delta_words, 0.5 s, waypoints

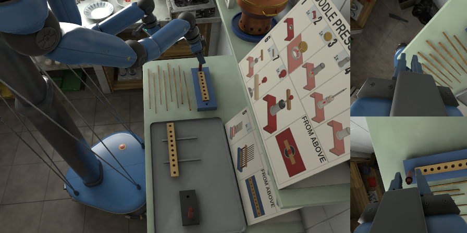R 108 871 918, 34 94 3, 9 0 -100, 36. L -121 870 1018, 7 100 5, 59 0 -81, 16. Base. Camera 978, -2 83 56, 100 2 0

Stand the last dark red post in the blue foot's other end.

R left 10 up 25 near 10 tipaway 0 open 8 L away 1 cw 1 B500501500
